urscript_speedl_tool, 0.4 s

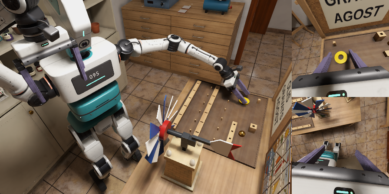R -283 372 455, 0 100 0, -75 0 -66, 128. L 528 840 828, 61 71 -35, -50 0 -87, 72. Base. Camera 888, -5 69 72, 100 8 0

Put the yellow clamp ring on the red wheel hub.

speedl(in_tool([0.000, 0.000, 0.000, 0.00, 0.00, 0.00]), a=5) # right
rq_move(0) # right
speedl(in_tool([-0.001, 0.002, 0.002, 0.00, 0.00, 0.00]), a=5) # left
rq_move(111) # left
set_base([0.000, 0.000, 0.000])
